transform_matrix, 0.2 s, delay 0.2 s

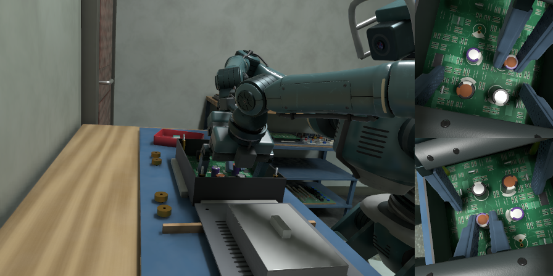R 432 25 52, -1 52 -86, 100 1 0, 16. L 455 65 39, 1 -45 -89, -100 -1 0, 110. Base. Camera 648 643 272, -22 -94 -24, -97 20 10
right matrix: -0.009 1.000 -0.011 0.432 0.856 0.013 0.516 0.025 0.516 -0.005 -0.856 0.052; gripper: 0.016
left matrix: 0.010 -1.000 0.005 0.455 -0.894 -0.011 -0.448 0.065 0.448 0.000 -0.894 0.039; gripper: 0.110
base: 0.000 0.000 0.000

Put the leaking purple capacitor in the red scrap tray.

right matrix: -0.006 1.000 -0.014 0.435 0.856 0.012 0.517 0.022 0.517 -0.009 -0.856 0.078; gripper: 0.000
left matrix: 0.012 -1.000 -0.003 0.455 -0.901 -0.009 -0.434 0.065 0.434 0.008 -0.901 0.024
